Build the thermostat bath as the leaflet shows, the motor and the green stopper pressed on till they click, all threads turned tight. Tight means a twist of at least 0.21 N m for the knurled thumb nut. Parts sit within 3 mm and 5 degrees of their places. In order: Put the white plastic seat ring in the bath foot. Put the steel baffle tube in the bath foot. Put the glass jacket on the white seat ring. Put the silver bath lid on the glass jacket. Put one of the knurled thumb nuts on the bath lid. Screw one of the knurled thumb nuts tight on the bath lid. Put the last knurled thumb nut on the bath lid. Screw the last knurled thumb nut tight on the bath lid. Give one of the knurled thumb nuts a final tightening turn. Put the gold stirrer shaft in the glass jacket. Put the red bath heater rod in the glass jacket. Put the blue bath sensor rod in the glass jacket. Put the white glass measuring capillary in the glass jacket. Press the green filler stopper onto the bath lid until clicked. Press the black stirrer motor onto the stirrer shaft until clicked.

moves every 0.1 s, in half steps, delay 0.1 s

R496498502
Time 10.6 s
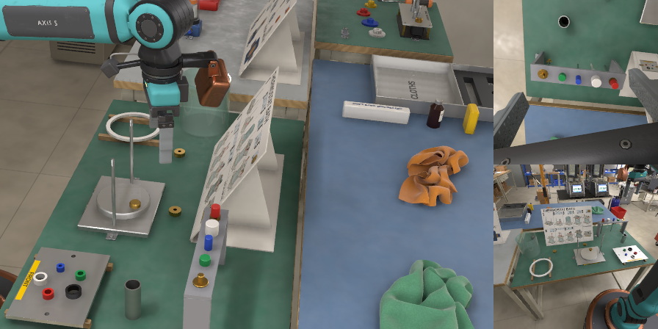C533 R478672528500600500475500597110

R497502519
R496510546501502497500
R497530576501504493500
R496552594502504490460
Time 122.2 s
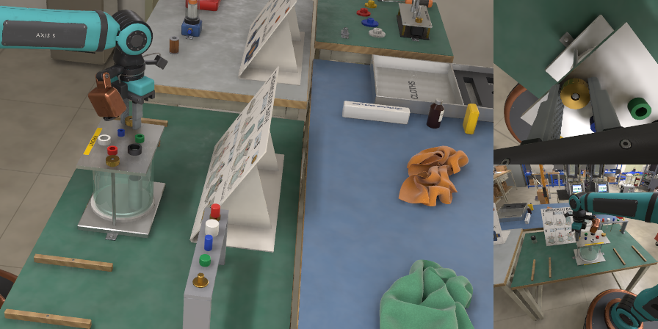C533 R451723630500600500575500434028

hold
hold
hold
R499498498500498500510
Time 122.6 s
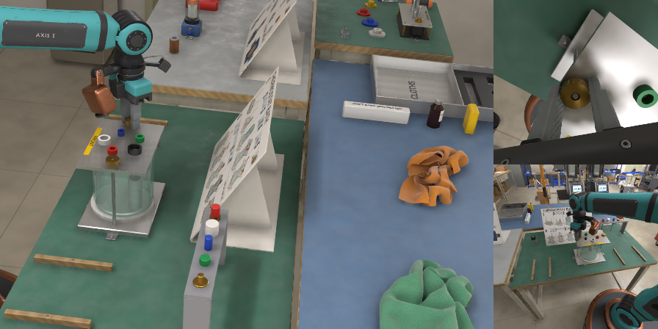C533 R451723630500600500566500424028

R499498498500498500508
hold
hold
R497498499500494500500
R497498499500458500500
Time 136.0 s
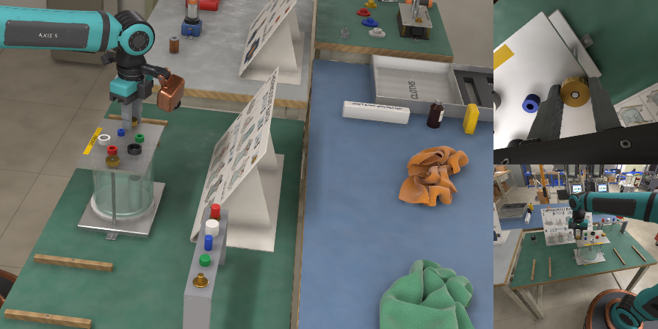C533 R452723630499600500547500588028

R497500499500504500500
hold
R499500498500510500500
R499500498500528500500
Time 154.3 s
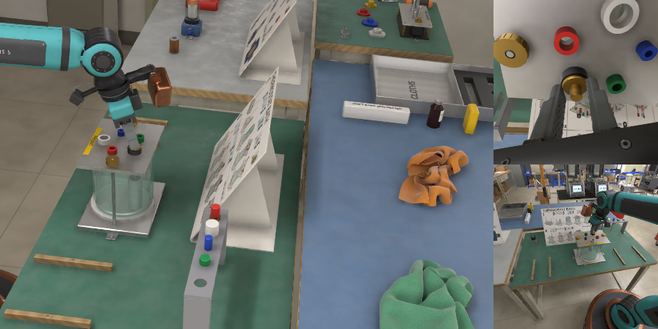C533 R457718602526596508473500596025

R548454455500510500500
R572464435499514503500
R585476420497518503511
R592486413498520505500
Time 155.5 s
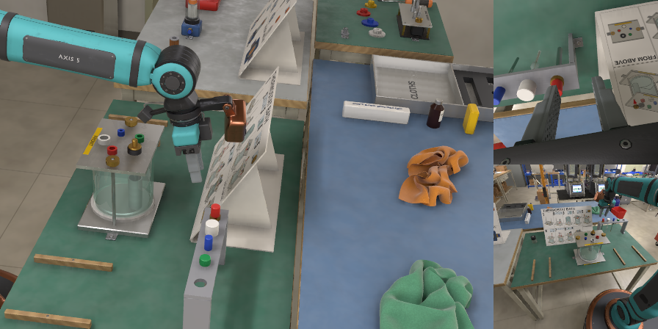C533 R498714562521598499505499600036

R535528467
R516514482
hold
R500498500
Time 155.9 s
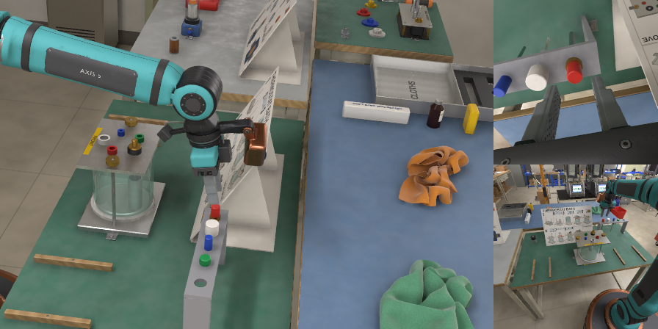C533 R504718556519598499509500600036

hold
hold
R499514503499500498500
R499530503
R499542503
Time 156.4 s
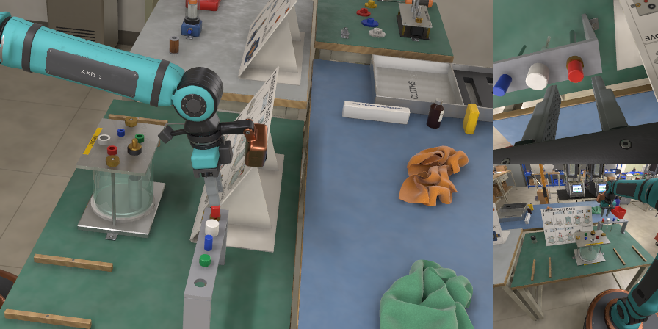C533 R504719555520598498509500600036

R499542503
R496538502
R496532502
R498522501
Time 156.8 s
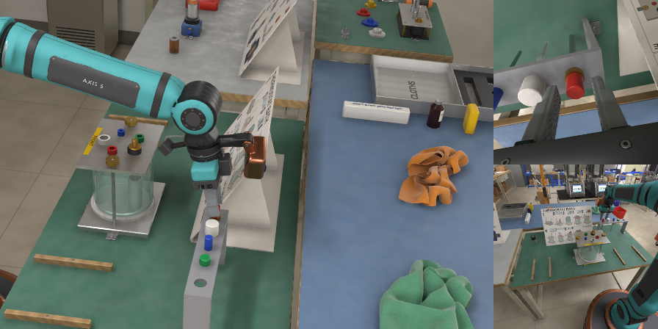C533 R505727556520598498509500600036

R498510501
hold
R498496501500500500473
R498496501
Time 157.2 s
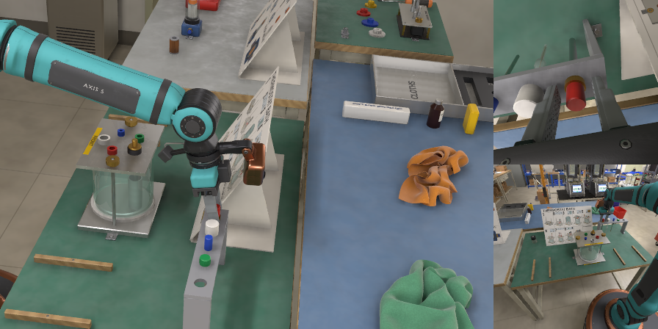C533 R505730556520598498509500600036

hold
hold
hold
hold
R498480501
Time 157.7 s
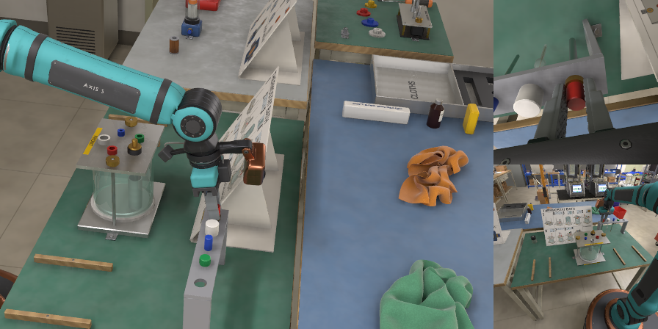C533 R505730556520598498509500600019

R498462501
R496434502
R496418502
R498404501
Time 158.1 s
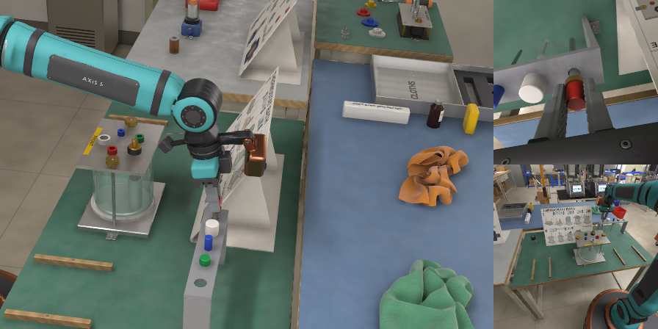C533 R505723556520598498509500600019

R498400501
R498398501
R496398502
R495400502
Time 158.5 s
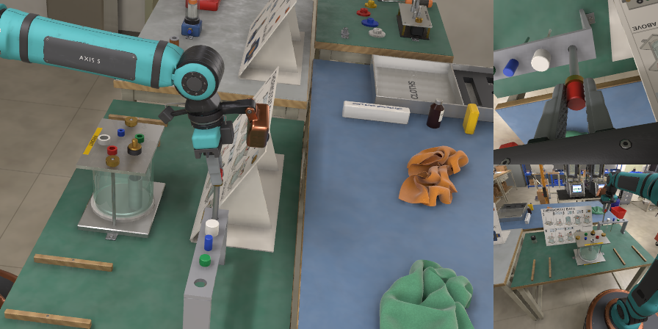C533 R505703556520598498509500600019

R486406508
R458418528500494500500
R428430550500490500500
R406442564499484498500
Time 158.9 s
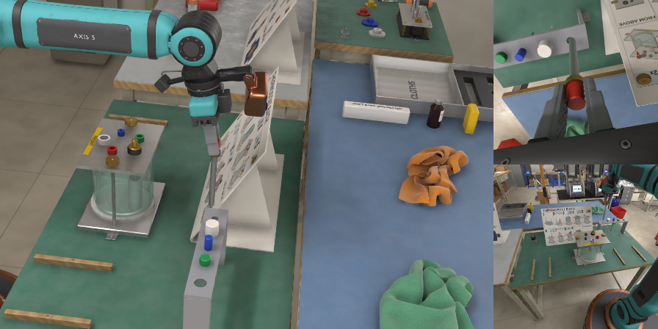C533 R499689560520598498506500600019

R397452573500482500500
R393464574500480500500
R392470577501480502500
R391476575502478499500
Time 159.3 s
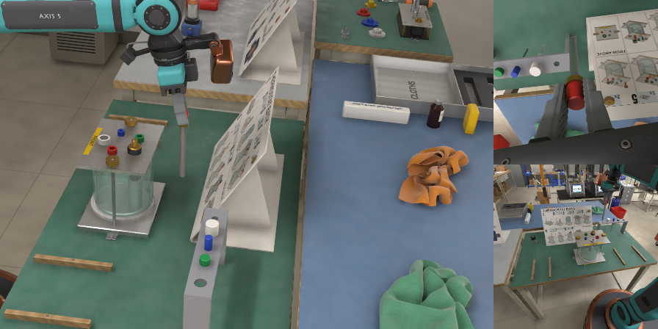C533 R483682571521598500497501600018

R389480576503478501500
R389488576502478499500
R389494576501478502500
R391504575501480502500
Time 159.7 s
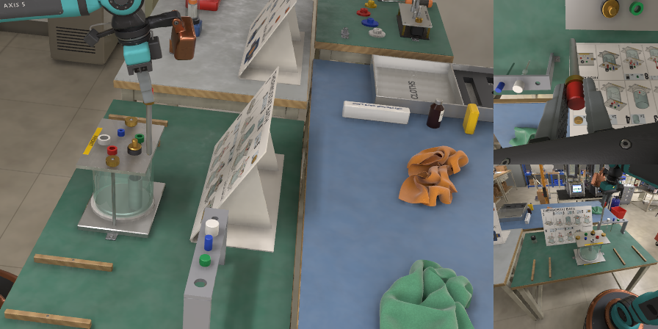C533 R462679587521598503482501598018

R398512570501484502500
R416520557502488499500
R439522540502492499500
R464516523
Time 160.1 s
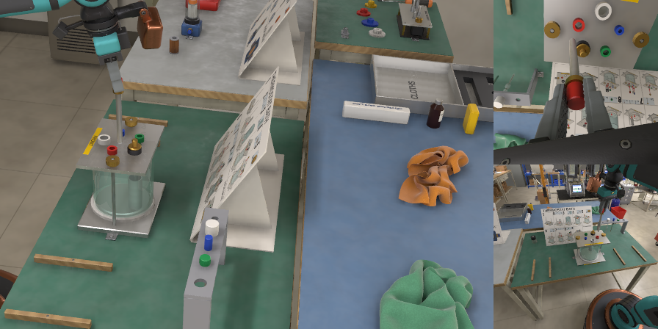C533 R448682597520598504474501597018

R484508509501498502500
hold
hold
hold
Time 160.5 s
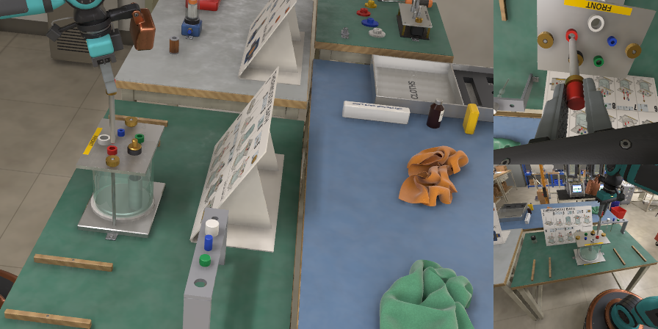C533 R445684599520598505473500596018

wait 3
R497498499
hold
hold
R497510497
R497520497501500502500
R497528497
R497530499
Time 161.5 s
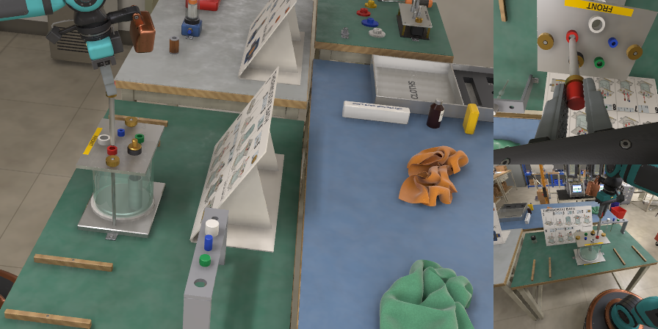C533 R445686599519598505473500596018

R497540499
R497552499
R497566499
R497576499
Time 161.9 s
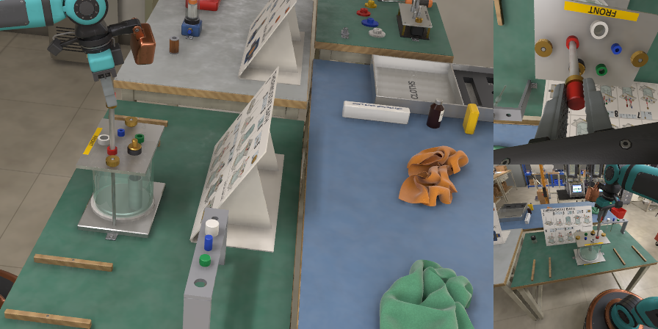C533 R445693599519598506473500596018

R497582499
R497582499
R497574499
R497562499
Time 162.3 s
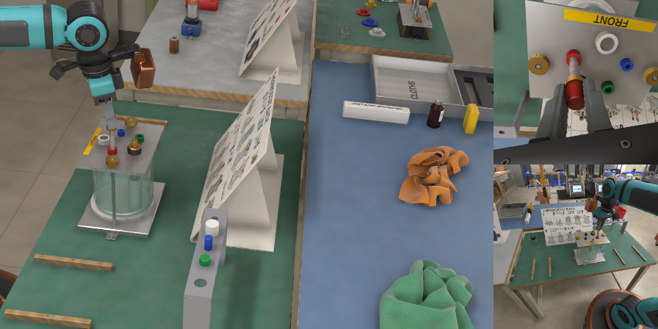C533 R445707599519598506473500596018

R497548499
R497536499
R497520499
hold
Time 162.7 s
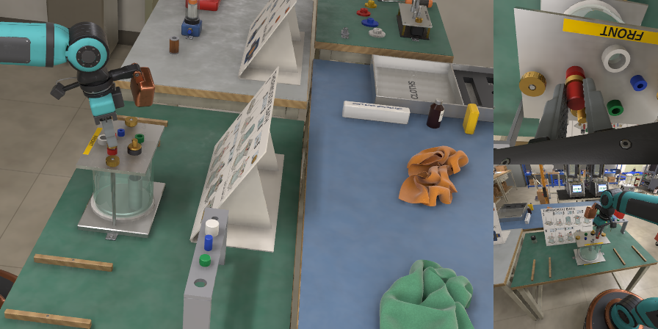C533 R445717599519598506473500596018

hold
R500502500500500500514
hold
hold
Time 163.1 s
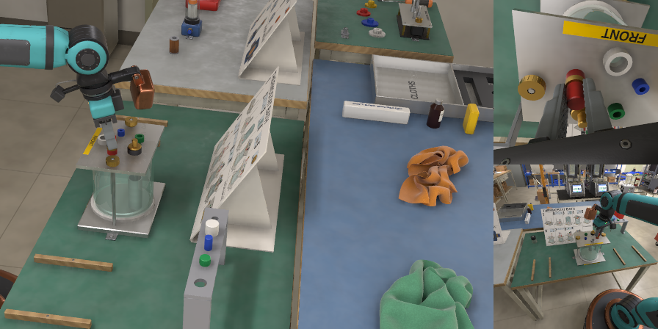C533 R445718599519598506473500596019

hold
R497494499
R497480499
R499464498
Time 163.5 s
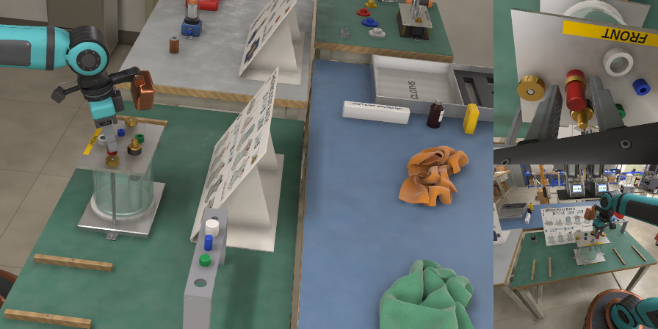C533 R445719599519598506473500596032

R507452490
R516448477500504500500
R540454452500508500500
R562464428499514498500
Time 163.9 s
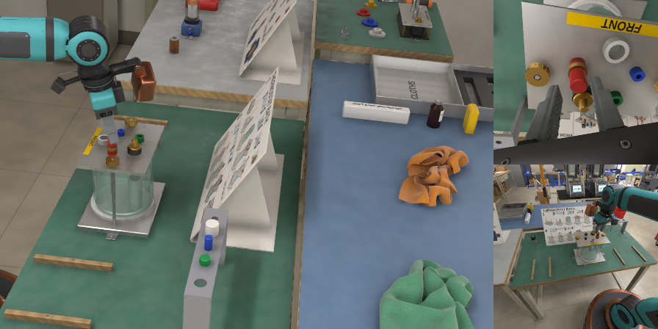C533 R446712597519598506473500596032

R580476409499518498500
R585486401499522498500
R588494397500524496500
R588500397500526496500
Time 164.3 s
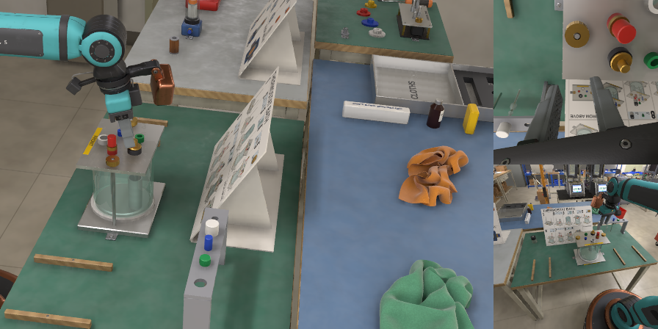C533 R459707583520598504483499599032

R588506397498526496500
R587510395498526496500
R587516395498526495500
R586518398498526495500
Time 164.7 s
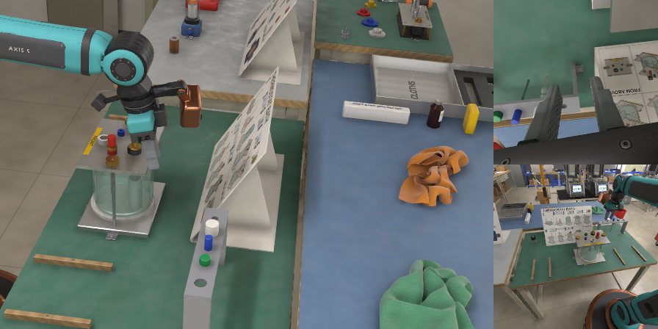C533 R474708565522598501498499600032

R586522398498526495500
R585526401498526496500
R581532402498522496500
R577534408498520496500
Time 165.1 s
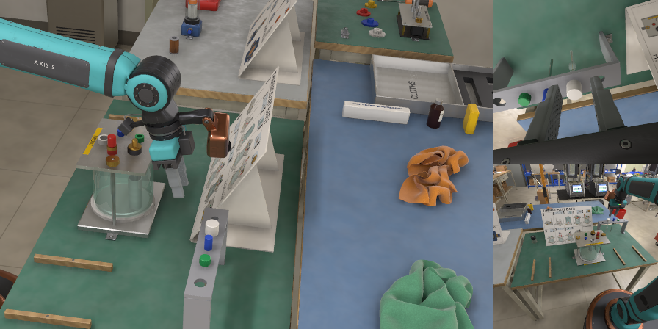C533 R489711546524597497514499599032

R563534426498514496500
R546530446497510497500
R524518470497506499500
R510506487
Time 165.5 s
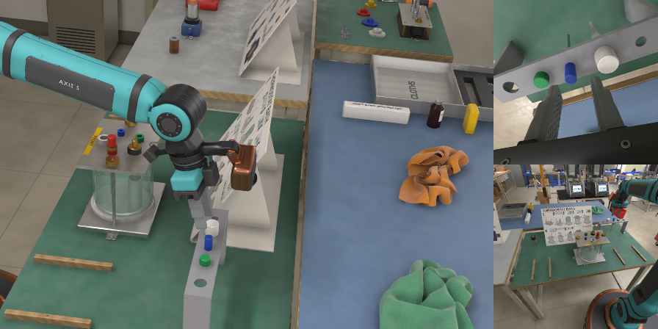C533 R501718531525597494524500597032

hold
hold
R499498503
hold
hold
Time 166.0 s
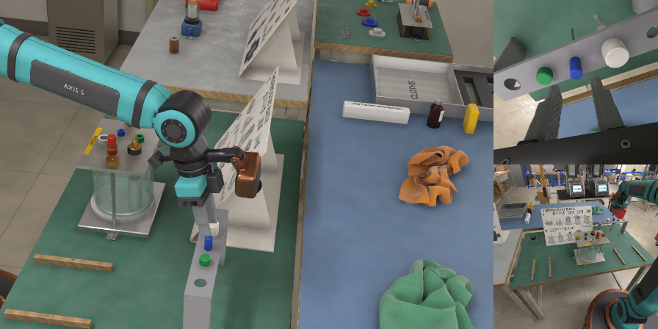C533 R502719530525597493525500597032

R497498503
R497496503
R497496503
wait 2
R499514503
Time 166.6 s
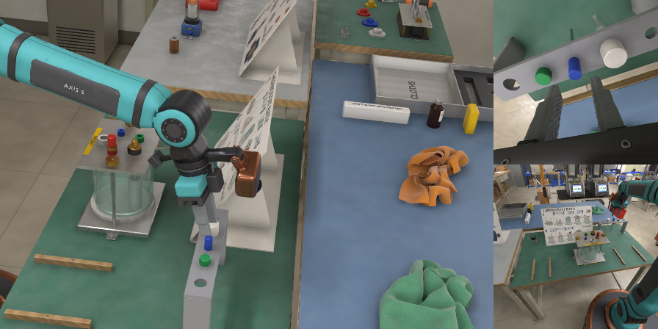C533 R502719531525597493525500597032

R499532503499500498500
R499546503
R496548502
R496542502
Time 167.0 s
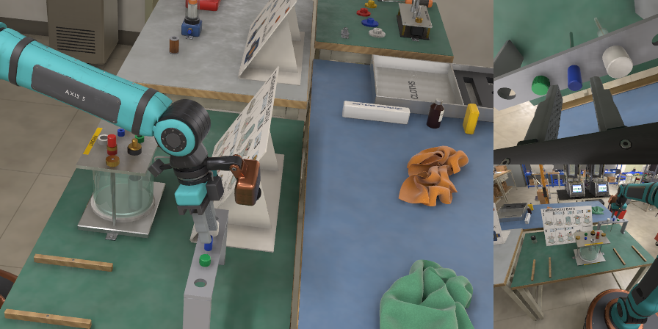C533 R502726531525596493525500597032

R496538502
R498522501
R498510501
hold
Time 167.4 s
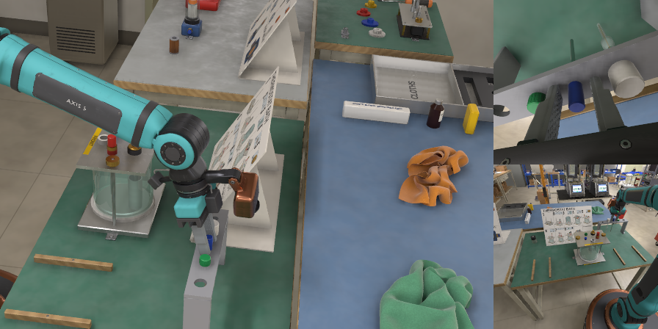C533 R502731531525596493525500597032

R496498502500500500475
hold
hold
hold
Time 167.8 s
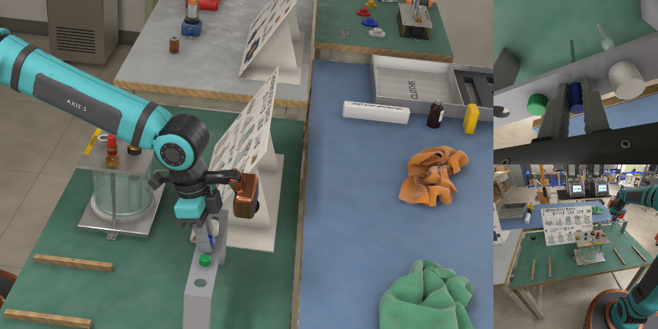C533 R502731531525597493525500597015

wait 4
R498496501
hold
hold
R498482501
R498462501
R496438502
R496420502
R498408501
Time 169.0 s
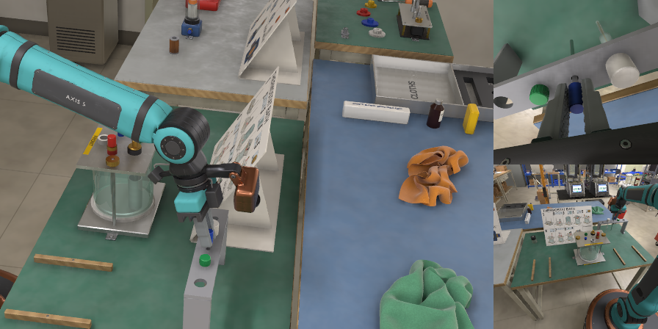C533 R502724531525596493525500597015

R498404501
R498404501
R496404502
R493406508500498500500
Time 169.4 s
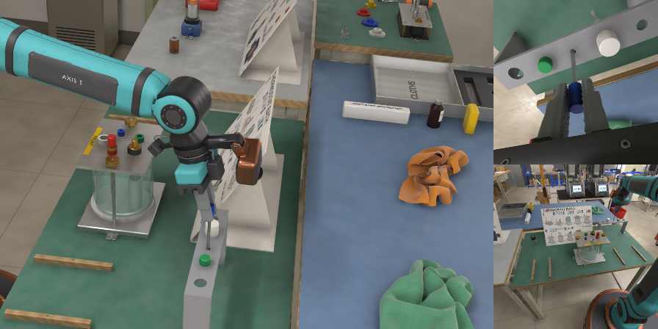C533 R502710531525596493525500597015

R486408517500496500500
R471416544500492500500
R454424569500486500500
R440436591500482500500
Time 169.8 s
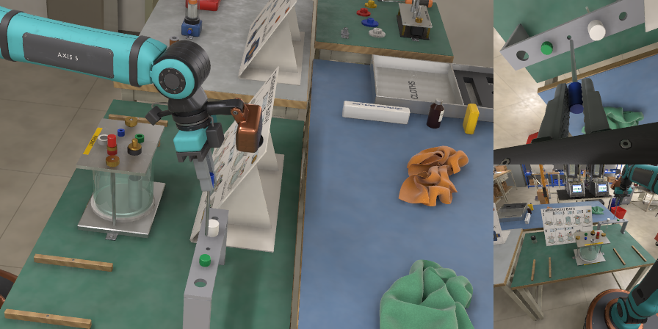C533 R500694534525597494523500597015

R432444598502478499500
R431456601502476499500
R430462604502474499500
R429468606501474502500
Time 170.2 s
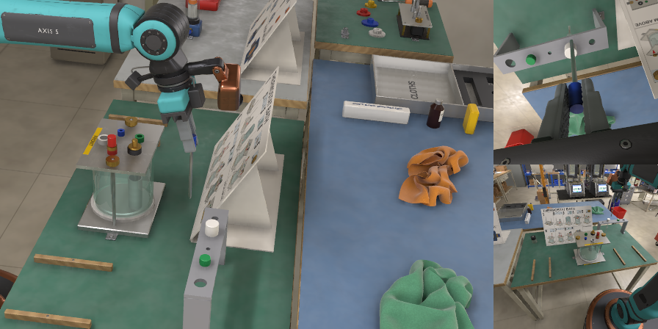C533 R490684550527596497511500599015

R428474609501472502500
R428478609503472501500
R426482610502472499500
R426488608502472499500
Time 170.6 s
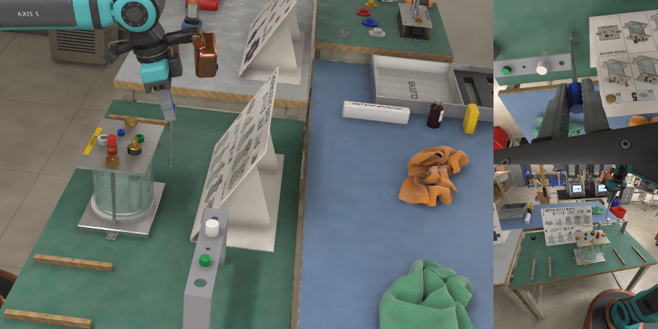C533 R477679572526596501492501600015

R426492608503472501500
R426498608503472501500
R428502609503472501500
R428510609503474501500
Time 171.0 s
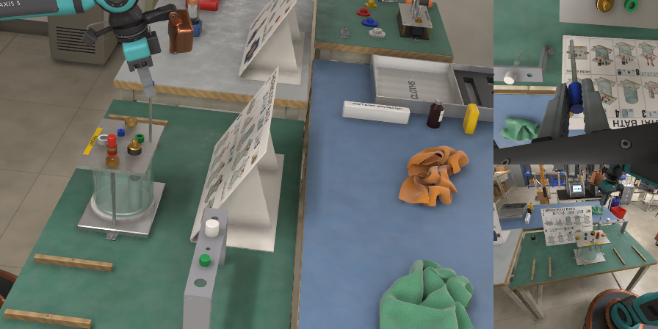C533 R466678588526596505478501597015

R427518607503474501500
R430528604503478501500
R435536595502480499500
R448538576500484500500
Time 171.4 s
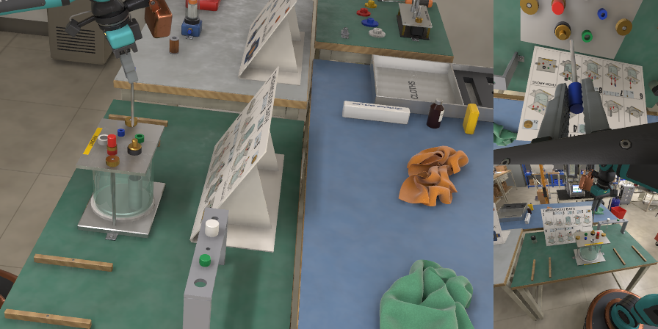C533 R454681608525596509463500593015

R462536552501490502500
R480524529503494501500
R490512513
hold
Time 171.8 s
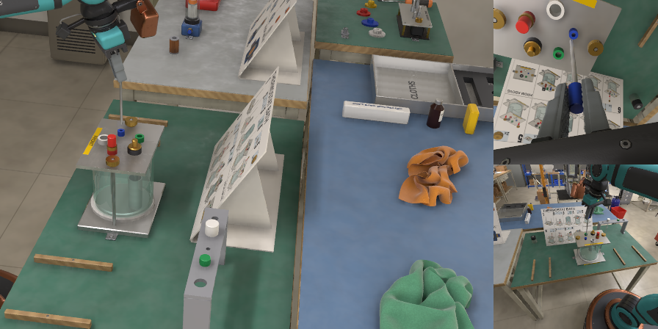C533 R447687619524596511456500590015

hold
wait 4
R498498496
hold
hold
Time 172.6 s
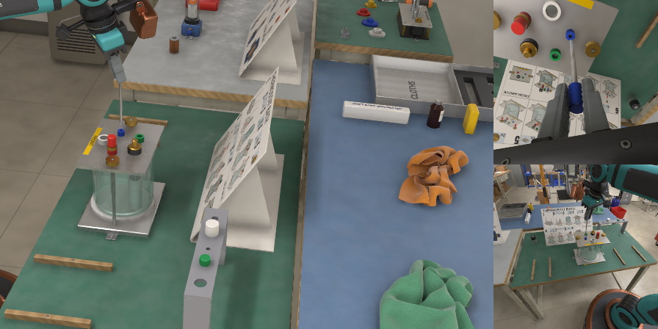C533 R447688619524596512456500590015

R497498499
hold
R497500499
R496510500
R496520502498500501500
R496526502
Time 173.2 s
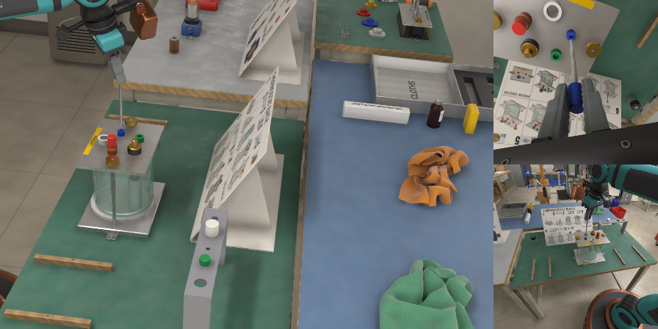C533 R447688619524596512456500590015

R498524501
R497516499
hold
hold
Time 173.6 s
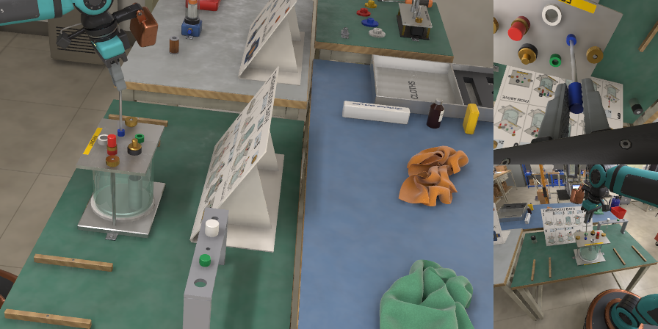C533 R447693619523597511456500590015

hold
R497526499
R497558499
R497584499
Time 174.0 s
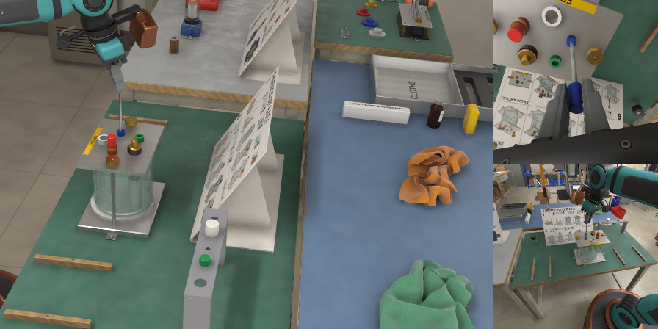C533 R447696619523597511456500590015

R497592499
R497590499
R497582499
R497566499
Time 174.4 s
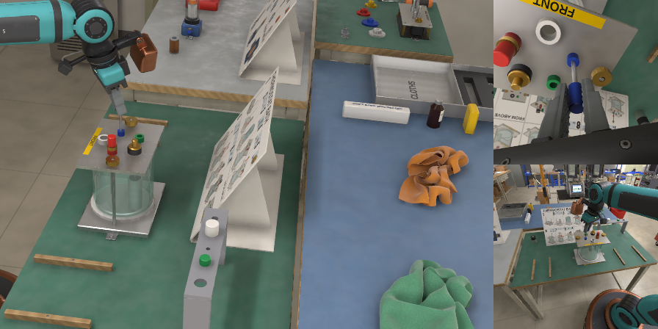C533 R447710619523597511456500590015

R497548499
R497526499
hold
hold
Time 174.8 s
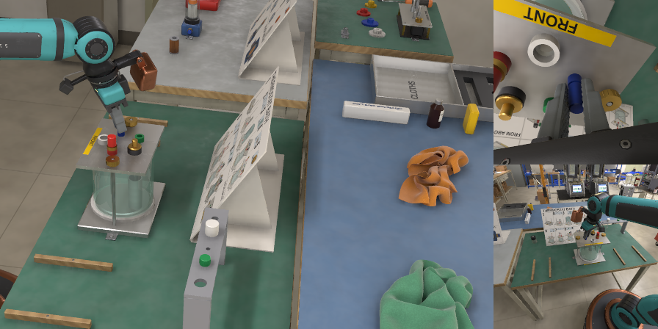C533 R447720619523597511456500590015

R498500501500500500513
hold
hold
hold
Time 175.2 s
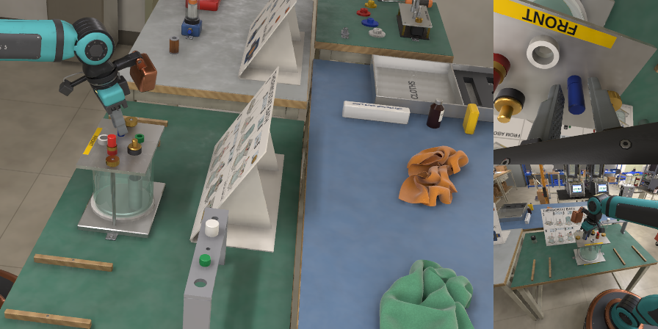C533 R447720619523597511456500590028

R497494499
R497480499
R499464498
R502448495500502500500
R507440486500504500500
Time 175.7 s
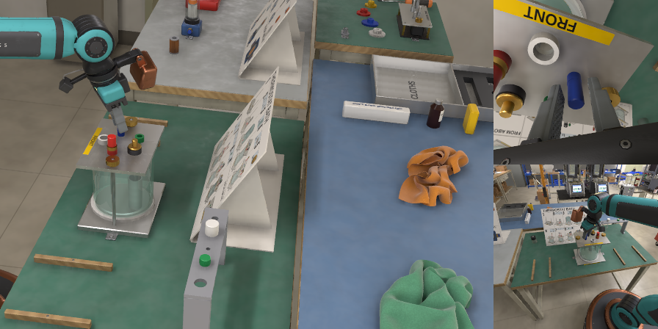C533 R447717619523597511456500590028

R526438464500508500500
R546442438500512500500
R565450416498518501500
R575462403498520501515
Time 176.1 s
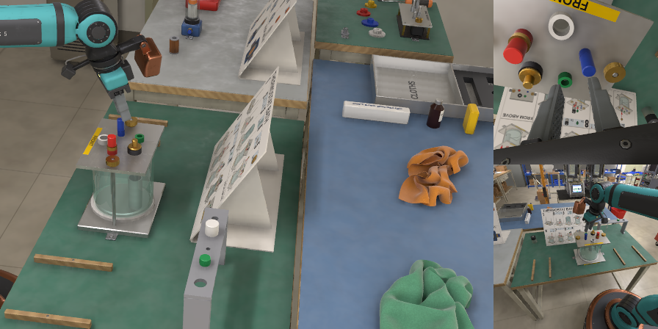C533 R451707614524597511459500591028

R579474397499524503500
R580486394499526503500
R581494391496528502500
R581502391496528502500
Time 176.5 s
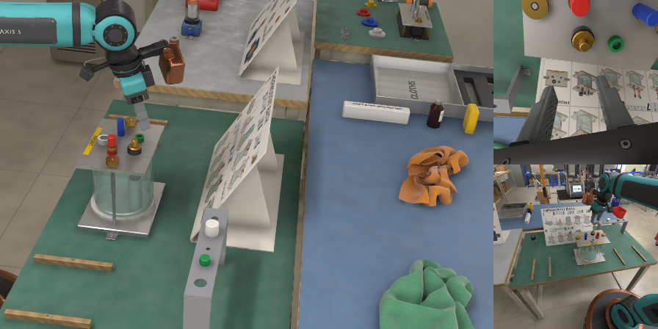C533 R464702596523597508472499596043

R581508391496528502500
R581516393498528501500
R580522394498530501500
R578526395498528501500
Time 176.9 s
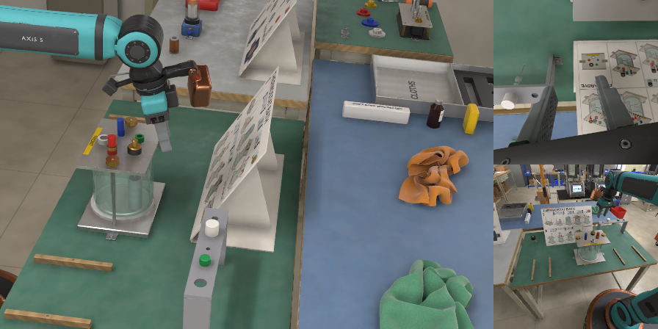C533 R478703577523597503489500599043

R578532395498528501500
R577540398499526503500
R573548404498524501500
R565554411498520501500
